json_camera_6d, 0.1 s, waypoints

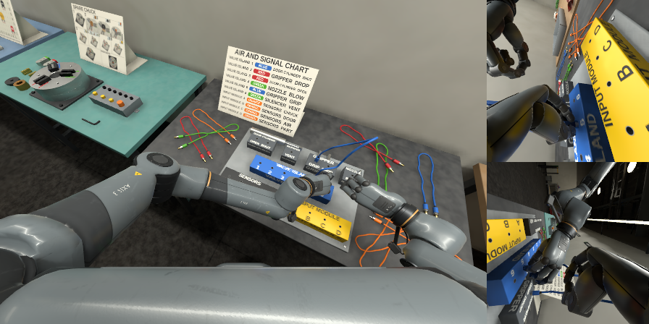R 331 65 593, -3 -42 91, -90 -39 -21, 0, tips 17 39 106, 24 50 109, 6 44 68, -13 41 61. L 254 78 706, 8 -10 99, -100 3 8, 6, tips 15 -34 124, 24 -54 123, 6 -59 125, -16 -81 121. Base. Head 0 57. Camera 714, 0 -54 -84
{"right": {"position": [0.331, 0.065, 0.593], "rotation": [-0.438, 0.823, 0.362, -0.899, -0.386, -0.209], "gripper": 0.000, "thumb": [0.017, 0.039, 0.106], "index": [0.024, 0.050, 0.109], "middle": [0.006, 0.044, 0.068], "ring": [-0.013, 0.041, 0.061]}, "left": {"position": [0.254, 0.078, 0.706], "rotation": [0.042, 0.994, 0.096, -0.996, 0.035, 0.081], "gripper": 0.006, "thumb": [0.015, -0.034, 0.124], "index": [0.024, -0.054, 0.123], "middle": [0.006, -0.059, 0.125], "ring": [-0.016, -0.081, 0.121]}, "base": [0.000, 0.000, 0.000], "head": [-0.001, 0.999]}

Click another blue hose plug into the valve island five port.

{"right": {"position": [0.331, 0.065, 0.593], "rotation": [-0.437, 0.823, 0.362, -0.899, -0.386, -0.208], "gripper": 0.000, "thumb": [0.018, 0.039, 0.106], "index": [0.024, 0.048, 0.107], "middle": [0.006, 0.044, 0.069], "ring": [-0.014, 0.042, 0.059]}, "left": {"position": [0.252, 0.077, 0.706], "rotation": [0.044, 0.994, 0.098, -0.996, 0.036, 0.082], "gripper": 0.000, "thumb": [0.020, -0.056, 0.117], "index": [0.023, -0.045, 0.118], "middle": [0.006, -0.045, 0.117], "ring": [-0.015, -0.081, 0.121]}, "base": [0.000, 0.000, 0.001], "head": [0.000, 0.999]}
